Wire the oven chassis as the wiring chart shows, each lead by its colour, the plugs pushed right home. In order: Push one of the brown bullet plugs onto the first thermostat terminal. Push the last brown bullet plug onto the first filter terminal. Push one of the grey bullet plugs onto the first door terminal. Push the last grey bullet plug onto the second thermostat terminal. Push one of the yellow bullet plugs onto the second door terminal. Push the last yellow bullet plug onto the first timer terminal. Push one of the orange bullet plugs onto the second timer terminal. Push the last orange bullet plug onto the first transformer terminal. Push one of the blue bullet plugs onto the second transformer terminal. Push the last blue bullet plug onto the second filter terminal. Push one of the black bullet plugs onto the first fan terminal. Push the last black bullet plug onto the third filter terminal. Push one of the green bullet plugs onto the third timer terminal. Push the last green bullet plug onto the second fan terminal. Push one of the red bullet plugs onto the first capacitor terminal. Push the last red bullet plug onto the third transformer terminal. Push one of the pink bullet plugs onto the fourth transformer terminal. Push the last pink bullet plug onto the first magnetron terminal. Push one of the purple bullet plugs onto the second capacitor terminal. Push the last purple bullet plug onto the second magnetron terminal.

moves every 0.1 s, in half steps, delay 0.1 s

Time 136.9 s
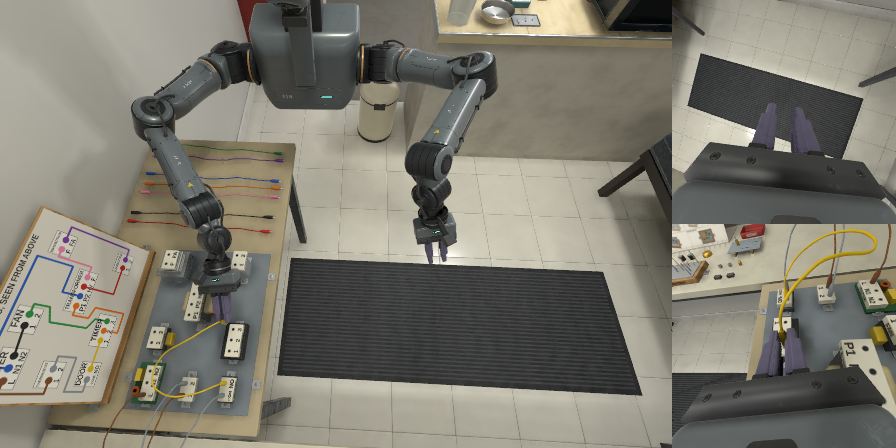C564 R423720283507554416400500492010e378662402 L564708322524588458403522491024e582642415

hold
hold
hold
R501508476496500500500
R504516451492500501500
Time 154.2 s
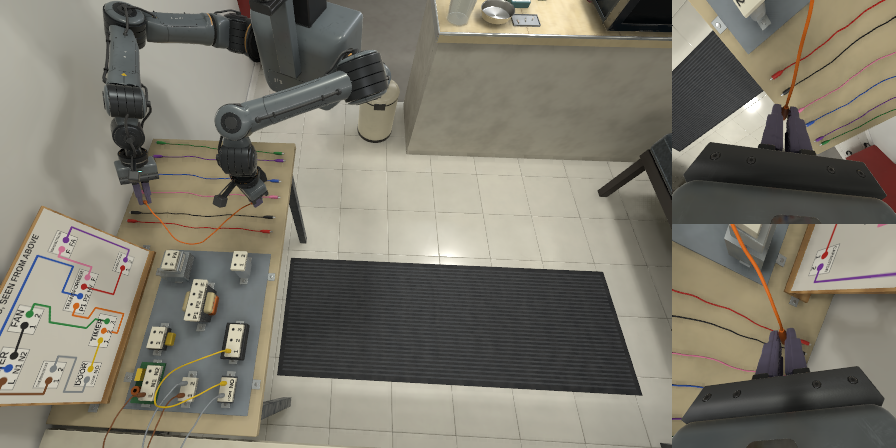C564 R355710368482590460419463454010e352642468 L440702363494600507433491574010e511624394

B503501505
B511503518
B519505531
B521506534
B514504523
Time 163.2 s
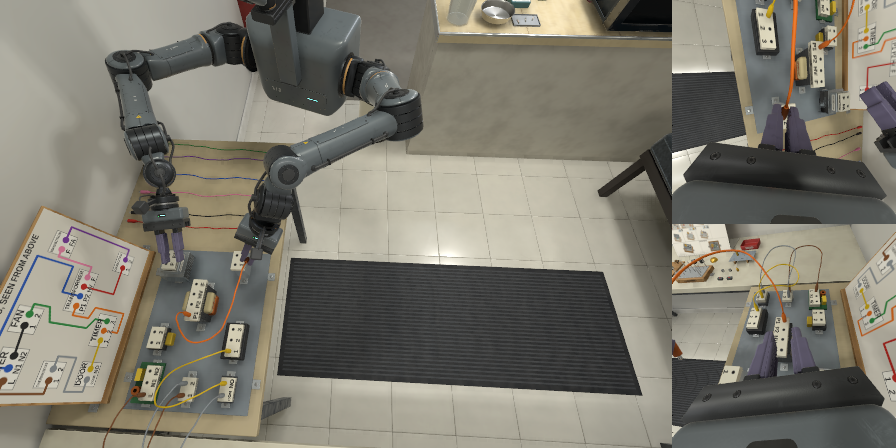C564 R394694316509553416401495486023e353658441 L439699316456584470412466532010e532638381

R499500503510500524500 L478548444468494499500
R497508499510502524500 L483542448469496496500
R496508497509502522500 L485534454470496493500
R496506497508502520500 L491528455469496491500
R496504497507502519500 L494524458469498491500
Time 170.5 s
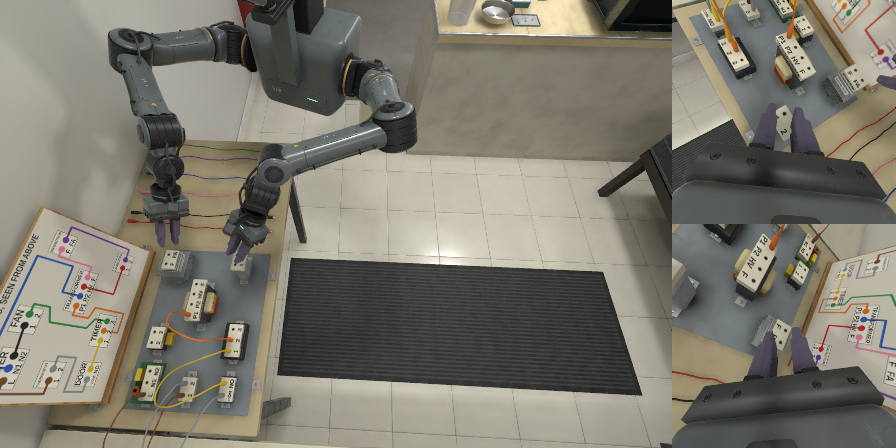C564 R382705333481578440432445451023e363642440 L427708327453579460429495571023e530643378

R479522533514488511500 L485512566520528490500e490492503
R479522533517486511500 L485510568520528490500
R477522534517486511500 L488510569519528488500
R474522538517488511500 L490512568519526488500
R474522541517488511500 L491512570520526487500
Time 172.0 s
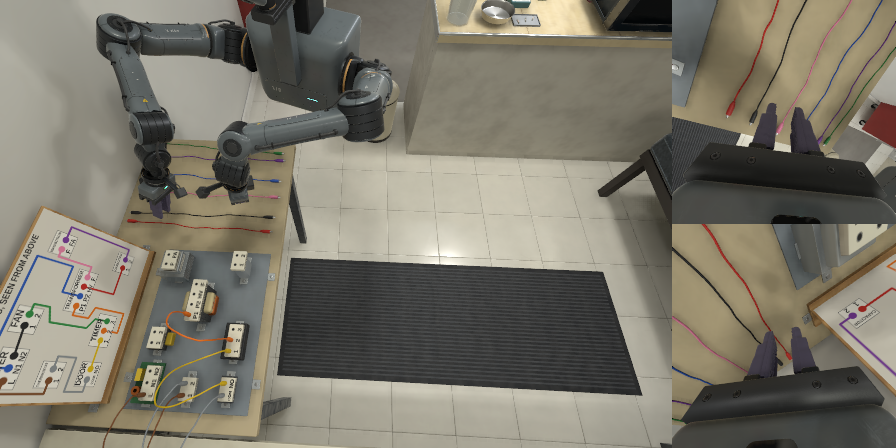C564 R363721364473592471471464411023e354639450 L422715375478595524475471592023e511639381

hold
B499500499
B493502489
B483504472
B475506459
B473506458
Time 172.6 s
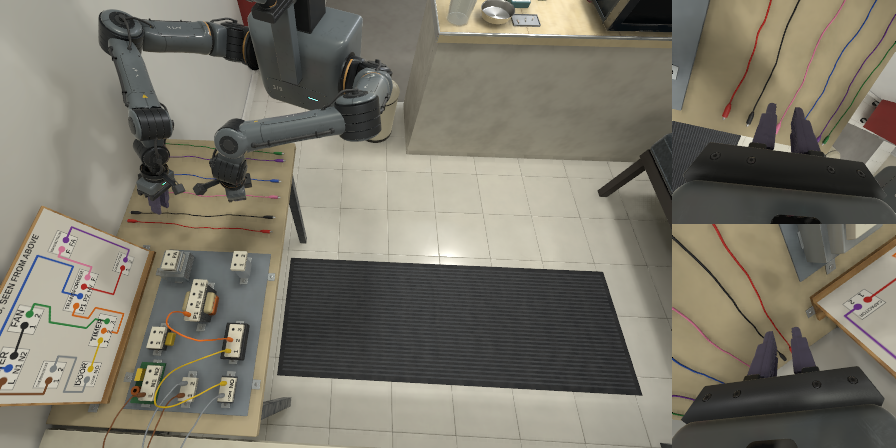C564 R360721370472592472467464413023e355639457 L420715379479595524479471593023e509639382

B479505468
B490502485
hold
hold
hold
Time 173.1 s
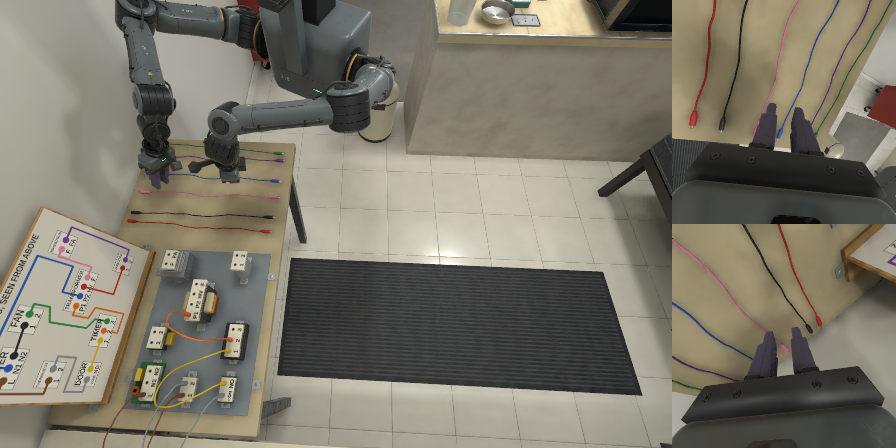C564 R355721390469592475459464416023e358639475 L415715392482595526488471595023e504639387

hold
hold
hold
R499500498
hold
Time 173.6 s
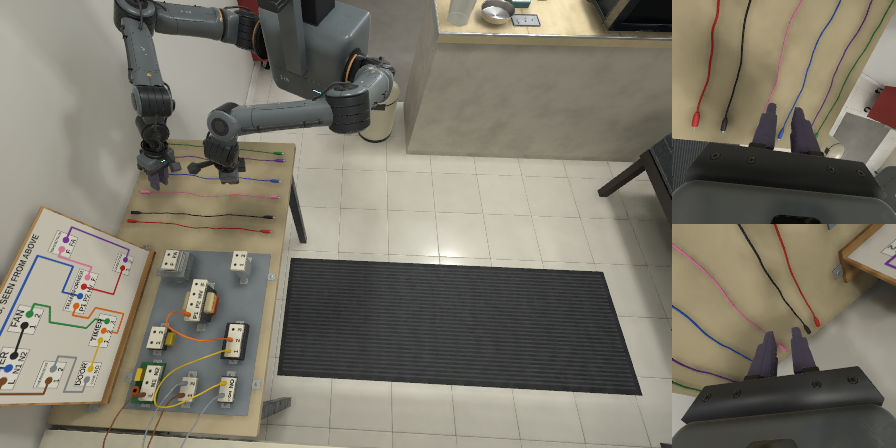C564 R355721389469592475459464416023e358639475 L415715392482595526488471595023e504639387

hold
R488510511504496502500 L503508515498506494500
R476520522509490506500 L508516529497512485500
R465524534514486510500 L513524540494516477500
R460524540516484513500 L520528542492518471500
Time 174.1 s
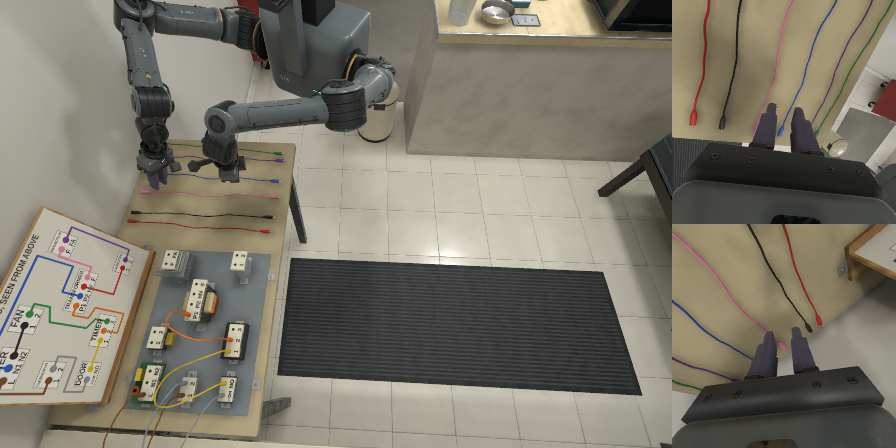C564 R352724393468592478465467413023e357640477 L417718397490596526491474596023e497637390

R461520542518484512500 L527528539489518471500
R461516542518486512500 L533526533489516471500
R461512542519486514500 L537524528488516469500
R464510542519488514500 L539522524486514469500e445480558
R464506542521490512500 L541522520486512469500e448476562
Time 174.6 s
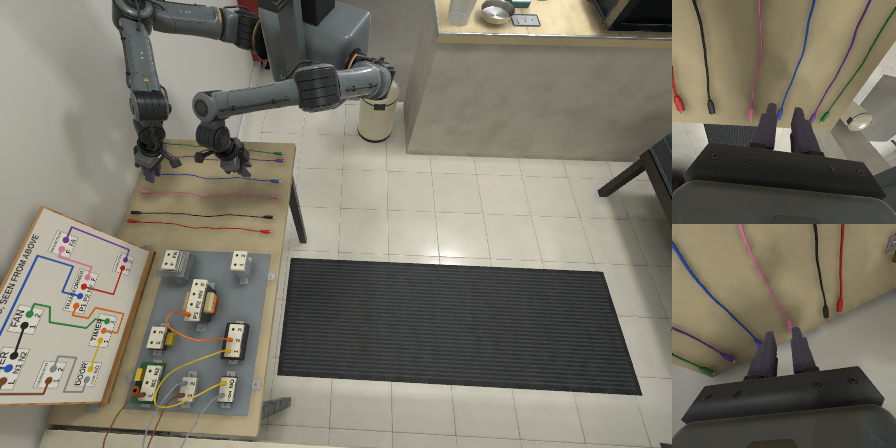C564 R341729404459590489482480404023e355640479 L425725406521597515501485599023e482632403

R465506544521490512500 L545520515486512469500e451484559
R466508543521488512500 L546520510484512470500e452496553
R467512540521490512500 L545524505484510470500e454506549
R476518531514494510500 L537528504487506477500
R485524520509496506500 L524530503493504486500
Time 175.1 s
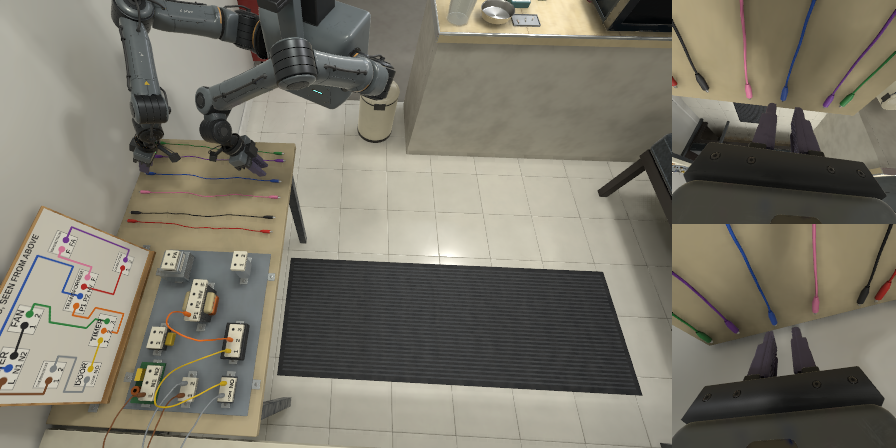C564 R331732416449586501492497400023e355640479 L437731409548588497509498600023e470632416

R494518509 L512520499495502493500
hold
hold
hold
R494518502501502502500 L503518501502496499500
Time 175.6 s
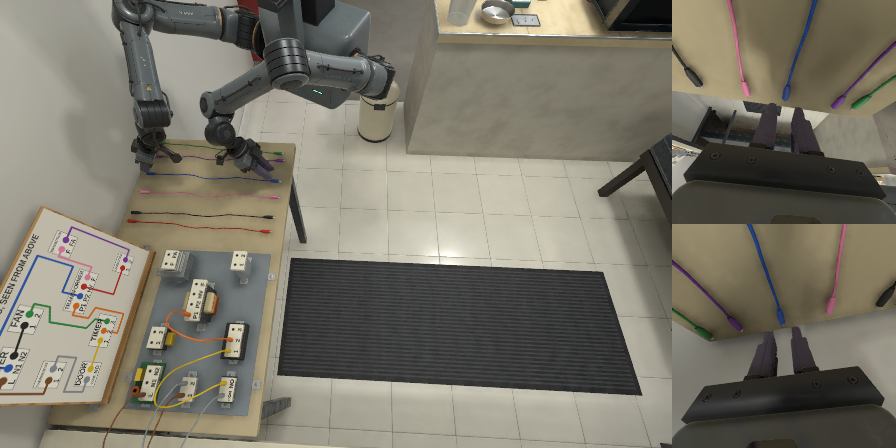C564 R330735418448585503494499400023e355641479 L440735409552585494510501600023e468633417

R488536504501506502500 L507536500502492499500
R490542502 L509540499
R494538502 L507536500
R497532502 L503530501
R498522501 L501522502
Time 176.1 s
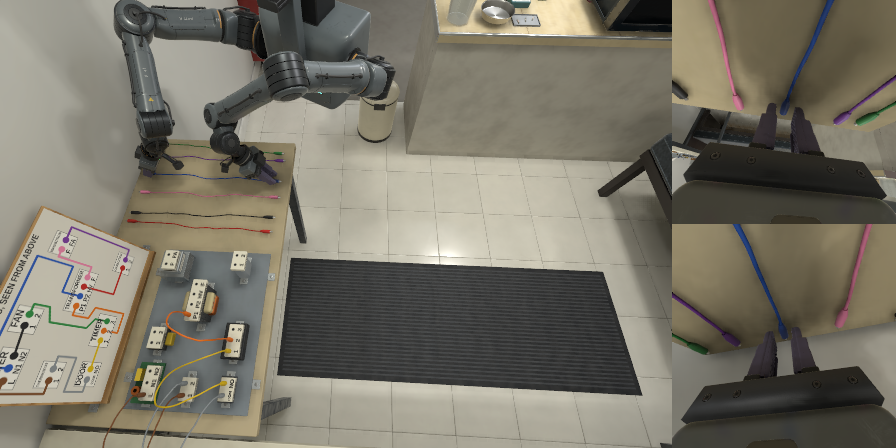C564 R328744418447585505491500400023e354646476 L441744409553585497506500600023e467639413

R499510498 L500512500
hold
hold
R502504499499500498476 L500504500500500500477
hold
hold
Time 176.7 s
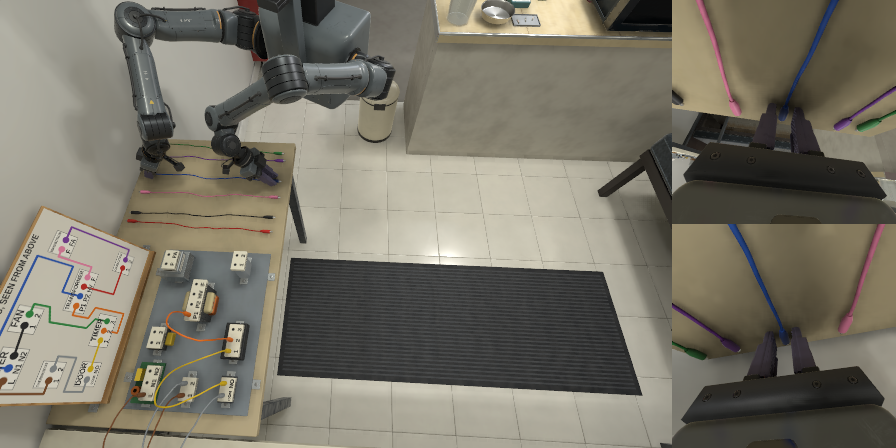C564 R328745418448585505491500400024e354647475 L441745410553585497506500600023e466641412

hold
hold
L502504499
hold
hold
R500492500 L500492500
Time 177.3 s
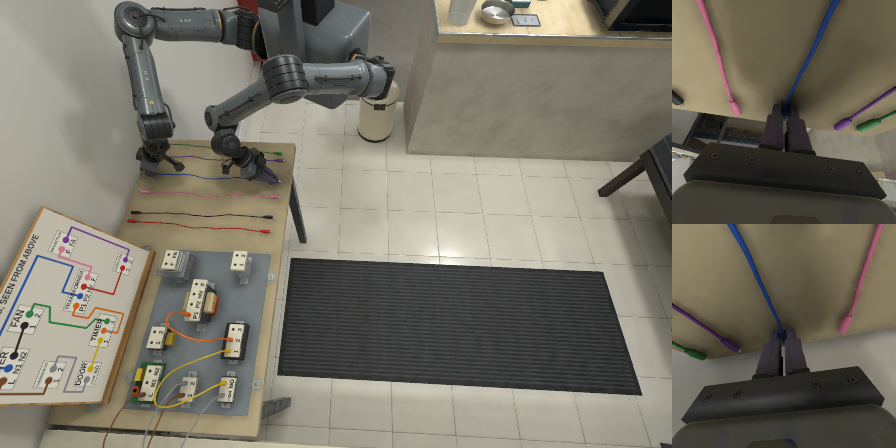C564 R328745418448585505491500400010e354647475 L441745410553585497506500600010e466641412

R502478499 L499478498
R508458497 L493460500
R509444496e514464510 L487448499498500501500
R503430483492506498500 L484444491496496505500
R494424470481514496500 L487448482497492509500
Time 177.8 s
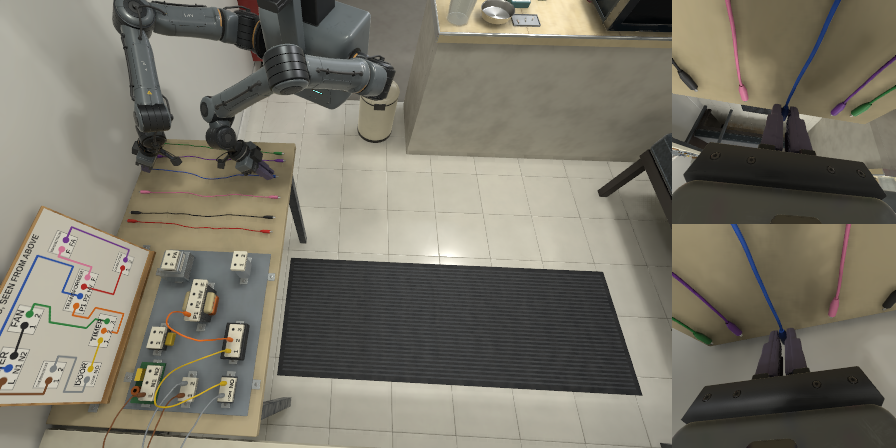C564 R329733417448586503489497401010e356640478 L439734409551586496505502600010e468634416

R489426464475518493500 L486454473495490513500
R489434464474520491500 L484460470493490515500e529468499
R489442466474520491500 L482464466493488517500e529464504
R490446468474520491500 L482466466492486520500
R493452469474520491500 L479466466492486520500
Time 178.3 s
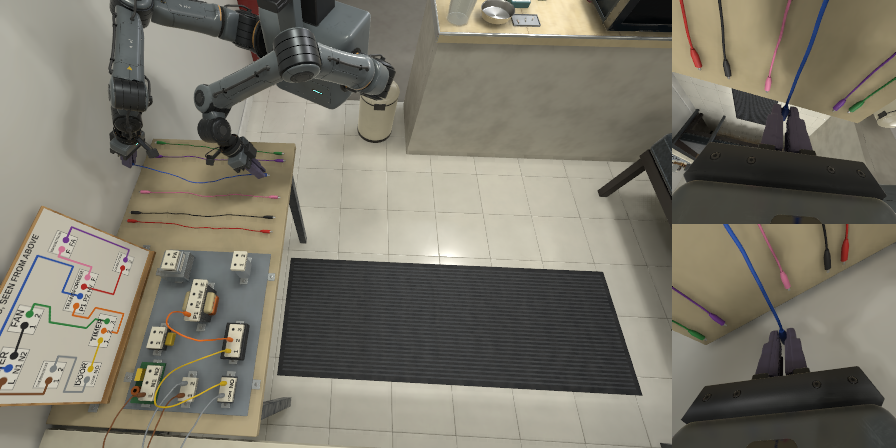C564 R326715407455589491470475408010e355636484 L434723400538593496493508599010e477625414

R496454469476522490500 L475464464492488523500
R496456473476522487500 L472466463493486525500
R498462477478522486500 L469468463491486526500
R501468477480522485500 L465470463492486527500
R504474481483522483500 L459472465493486529500
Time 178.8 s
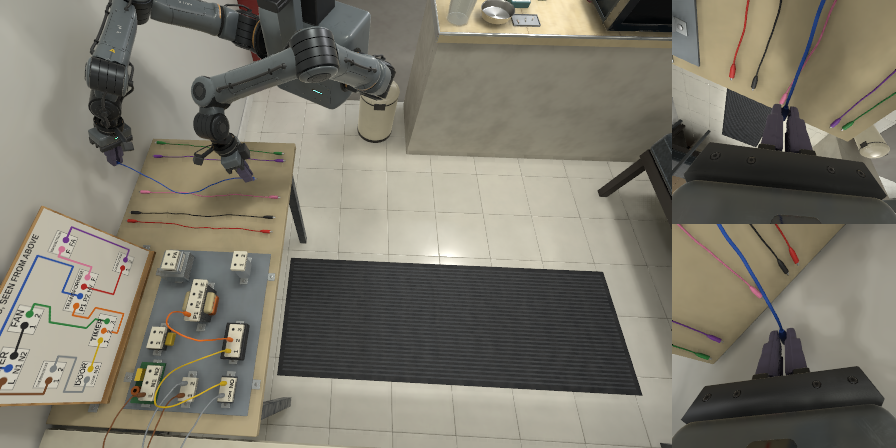C564 R326704400463591480448462424010e354635486 L426714390516598492478512597010e487622409

R507482483485524481500 L453480467494486531500
R510490486486524480500 L447486473496488529500
R509498492491518484500 L454494483497492524500
R507502495495512489500 L464500493498494518500
R505502497497506492500 L479500498
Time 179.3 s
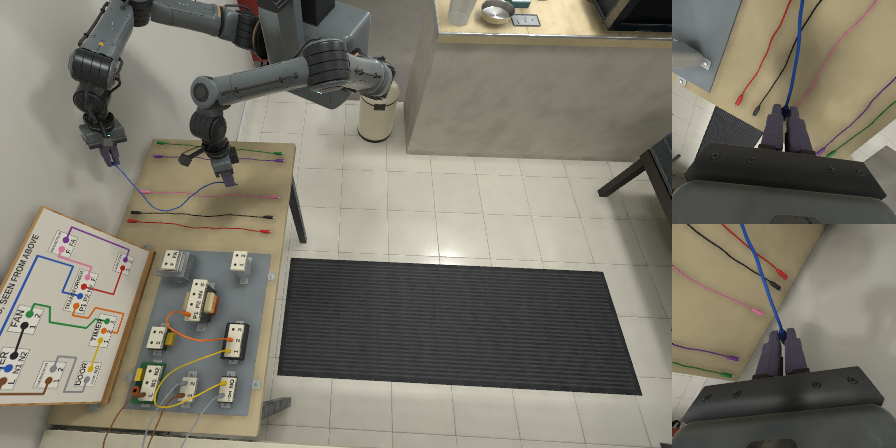C564 R328701396473593477429464439010e354637486 L414711384493599489466508594010e492625403

L494500499
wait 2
L500500500
hold
B500500501
B503499510
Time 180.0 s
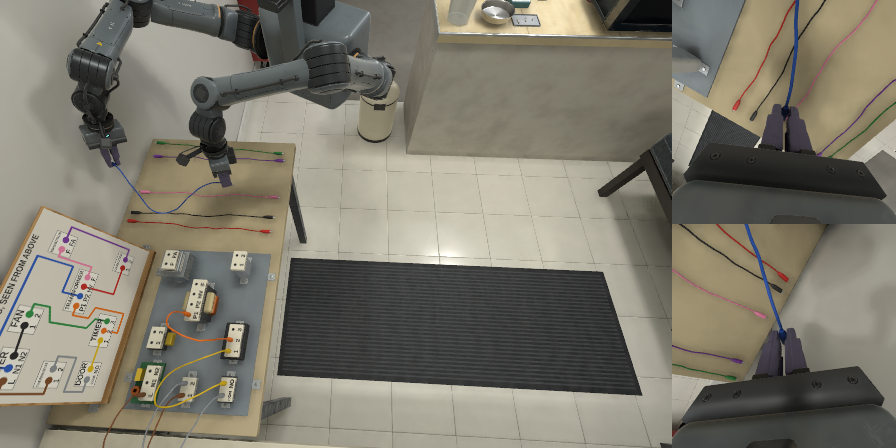C564 R328702396474594476428465440010e353637485 L413711384492599489466508594010e492625402

B507498525
B511497542
R500498496500502500500 B514496555
B516495562
B517495563
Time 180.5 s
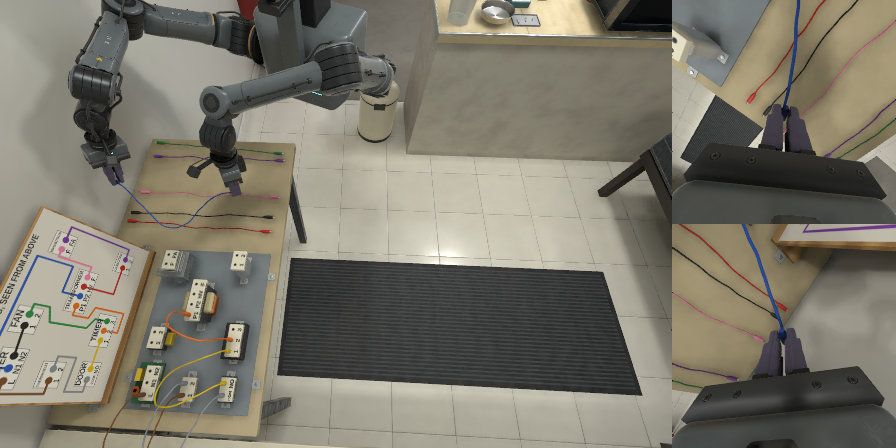C564 R338701376477594474435465432010e353637468 L423711374493599488455508589010e500625401

B516495558
B512497548
B508500534
B504501517
R501502504
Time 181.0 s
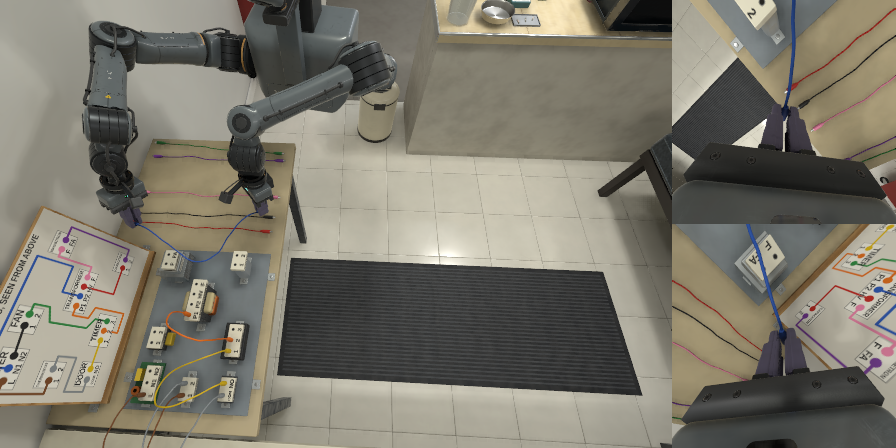C564 R360701344482594470450465421010e356637437 L444710360496599487438508578010e514625402

hold
hold
hold
hold
hold
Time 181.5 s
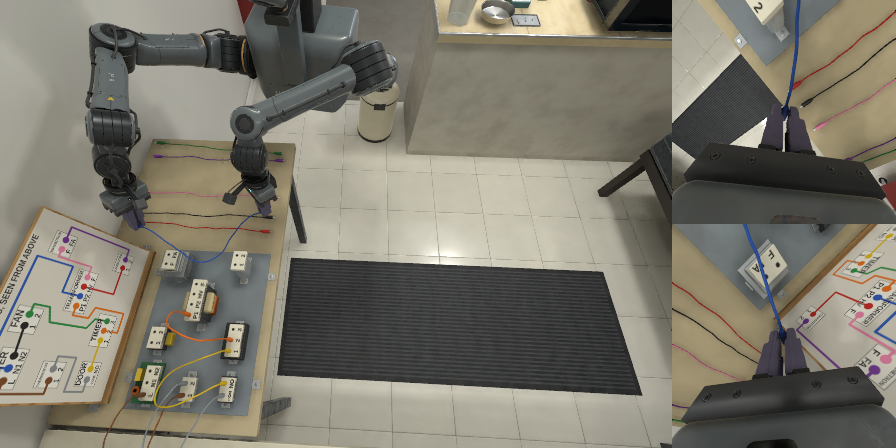C564 R361702344483594470450465421010e356637436 L445711360496599487438508578010e514625402

R500500500
hold
hold
R490492501496506495500 L491500484497500505500
R479482500493514491500 L480500466493498512500
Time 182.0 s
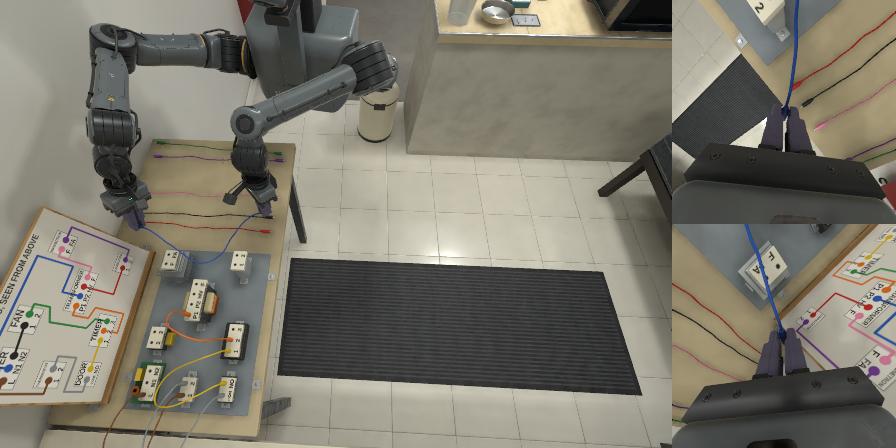C564 R360701344484594469448465422010e356637437 L444711358495599486437507578010e514625402

R468472499490520486500 L470498453489496518500
R465468500489524482500 L465496443485496521500
R461468503489526482500 L462496440484496523500
R462468505489526482500 L461496436482496524500
R464468504488526481500e481496528 L463494436480496524500
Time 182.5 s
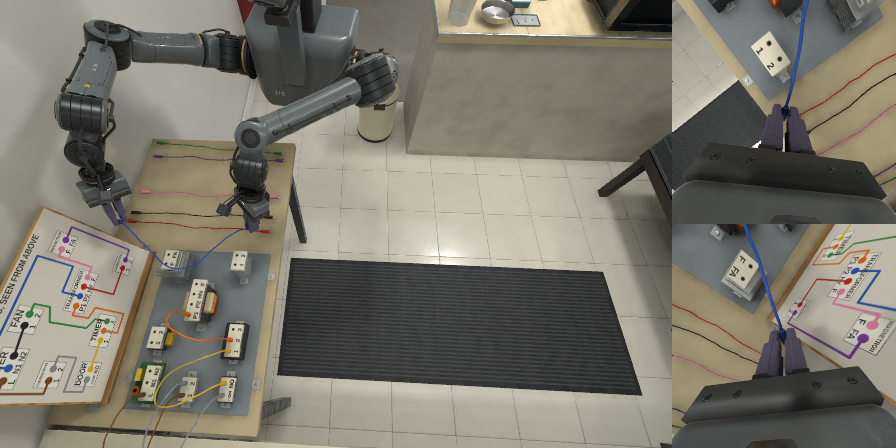C564 R350693344490592462427467440010e350638443 L435710343477593473433505574010e516631397

R464468504488526481500e484490530 L463492436480496524500
R466470506489526482500e483496528 L461490438478496525500
R469472507489526482500 L461488438476496526500
R471474506490524480500 L462488440478494525500
R471474506490522480500 L463486442478494525500
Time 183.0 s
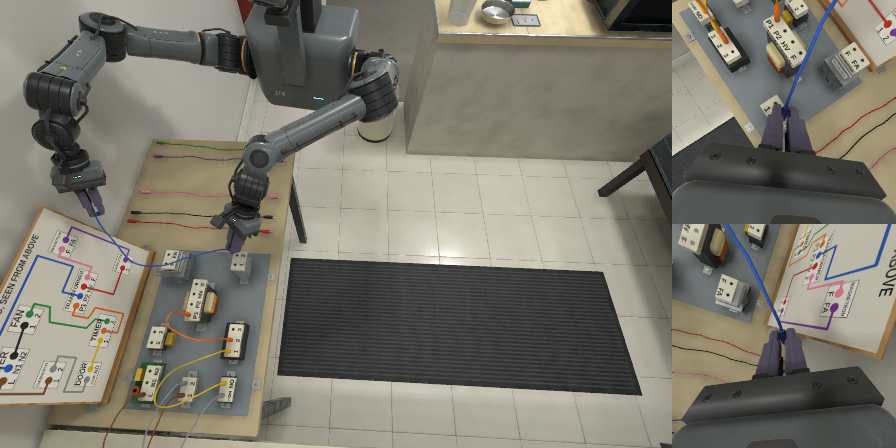C564 R342685346496589455411476461010e346637449 L425708327460580456430504571010e518636393

R473474506490524480500 L462488447476494526500
R479476506492524479500 L460492449476494526500
R483478507492522479500 L461500451478494525500e488532487
R487480506492522479500 L460508455479494523500
R495484504494518481500 L465520464485496515500
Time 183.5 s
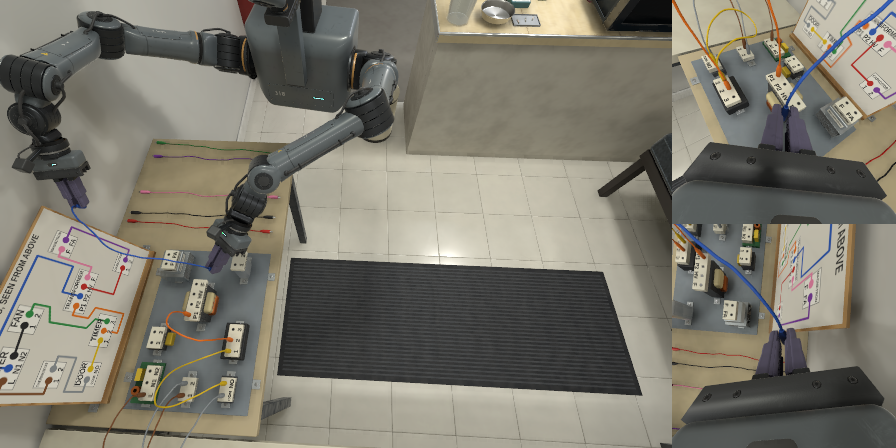C564 R336678348503585447401494485010e341640455 L413706311446557438425500566010e515646388

R501490502498512486500 L474526476491498507500
R502496499498506494500 L488516487
R502498499499502498500 L497506497
hold
R500500500
